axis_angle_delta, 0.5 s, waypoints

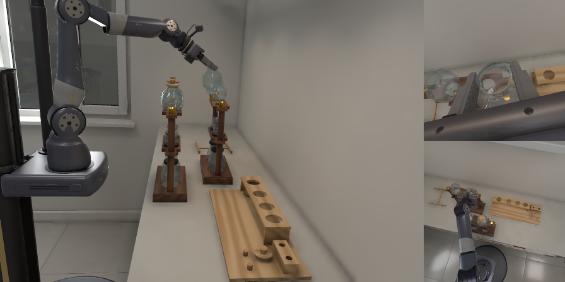R 583 180 1322, 81 10 -58, 13 -99 1, 45. Base. Camera 432 -1152 1399, 12 95 -28, 99 -11 5

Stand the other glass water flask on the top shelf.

position: 4.5 5.6 -0.5; rotation: -0.13 -0.99 0.07 0.1; gripper: 3.5
base: 0.0 0.0 0.0
